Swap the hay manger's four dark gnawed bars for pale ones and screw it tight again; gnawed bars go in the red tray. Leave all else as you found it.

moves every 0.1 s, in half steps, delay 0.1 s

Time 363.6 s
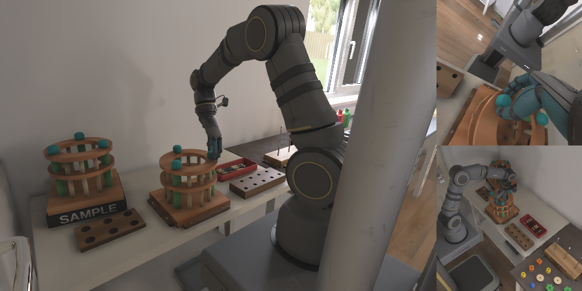C520 R500567423493598520533521408030t512518604i520560605m506561605e528488373

hold
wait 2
Rt500505500i500496500m500495500
R501500503500502500500
R501500503500504500500i500496500m500495500
R502500501500506500500t500499500i500496500m500495500
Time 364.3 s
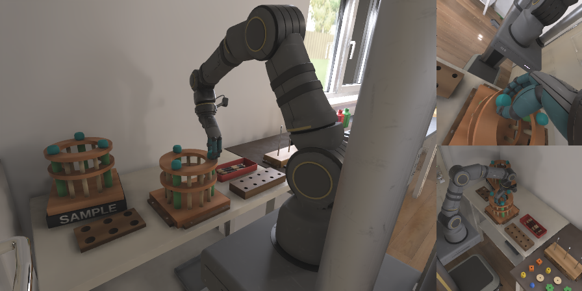C520 R500568423493598520532521408024t512520604i520557605m506557605e528488373

R500500500500536500500i500496500m499500500
R497500501500582500500i500495500
R495500502500622500500t501502500i501500500m500498499
R495500502500642500500t501507499i500498499m500495499
R494500504499648502500t501512498i499496499m500493498
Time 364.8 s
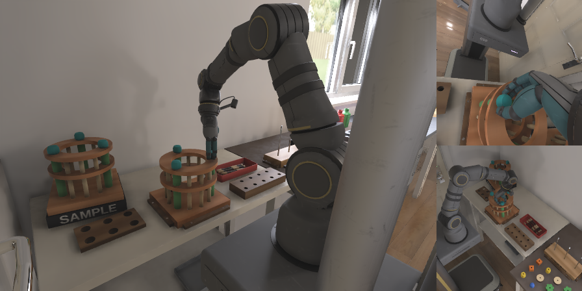C520 R500568422504598521485521403024t512519605i521555606m505557606e529488373

R496500505499650502500t501514496i498494498m500491497
R497498505499650502500
R497498505500650500500t501511497
R498498508500650500500t501512497i499493498m499491497
R501498507500650500500t501513497
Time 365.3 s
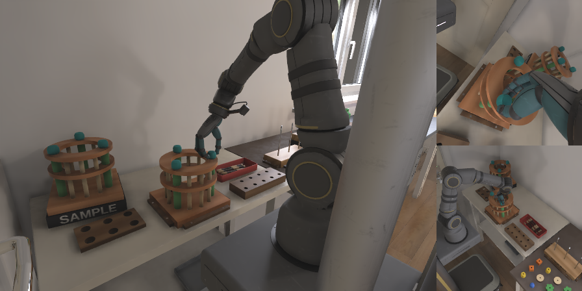C520 R500568423521598504404522480021t513522604i520554605m506556606e540482364

R503498508502644501500
R504500506502636501500t500512497
R504500506502628501500
R504500506502622501500
R505498504502618501500
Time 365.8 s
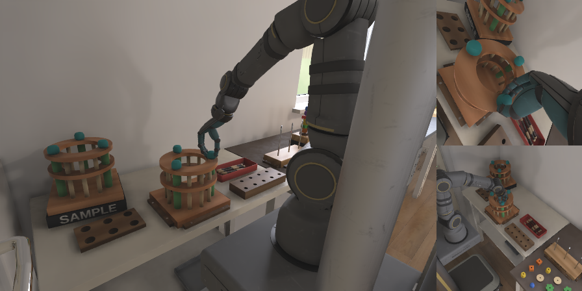C520 R500568423515598485432521570020t513522604i520555605m505556606e549480355

R505498504500618500500
R507498503500622500500
R507500503501630498500
R508500502501638498500
R508498502501646498500
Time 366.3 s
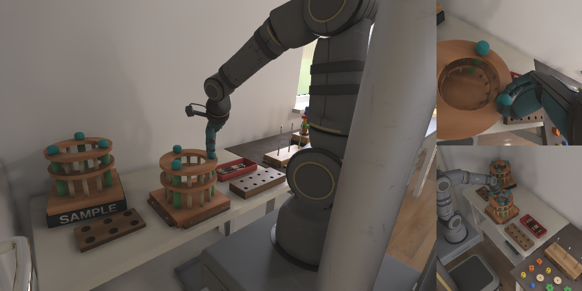C520 R500568423498598478503522598020t513522604i520555605m505556606e548480354

R507498499501650498500
R508498497499650497500
R506500496499650497500
R504500495499650497500e435524538
R503500495501650498500
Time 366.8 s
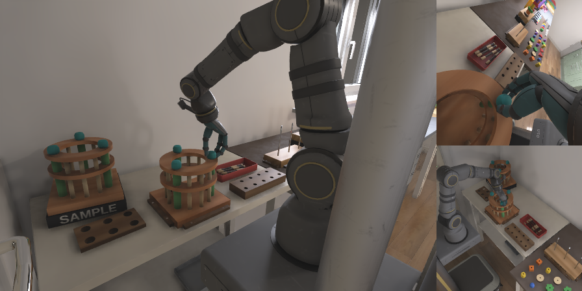C520 R501568423480598493592522532020t513522604i520554605m505555606e534483363

R501498494501650498500t499513497i499494499
R501498494500650500500
R500498496500632500500t498511497i499495499
R499500497500586500500t498509498i500496499m500493498
Rt499509498i500497499
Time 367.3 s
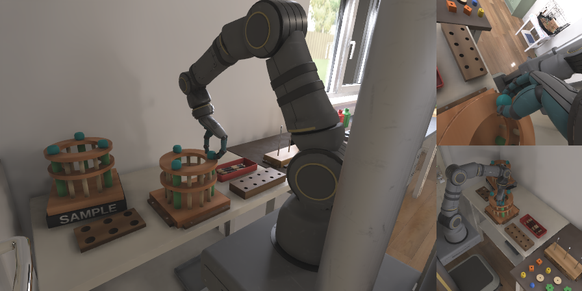C520 R501568423483598512580521444021t512521604i520554605m505555606e527487369

Rt500510497m500493497
Rt500512497i499496499m500492497
Rt500513496i499495498m499491496
Rt500512497m499492497
Rt500505499i500498499m500497499
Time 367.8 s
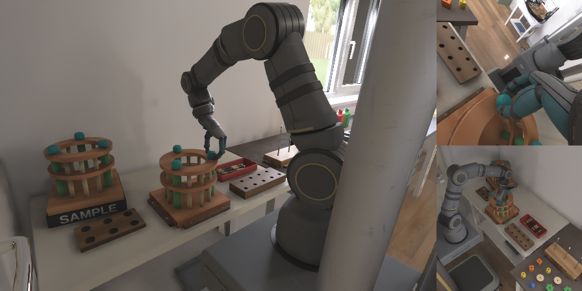C520 R501568423484598514574521436020t512521604i520553605m505555606e526488370

Rt500499500i500501500m501500500
R500498500500496500500i500502500m501501500
R500498500500490500500t500498500i500502500m500502500
R501500503500454500500t500498500i500503500m500502500
R502500505500410500500t500496500i500504500m500504500
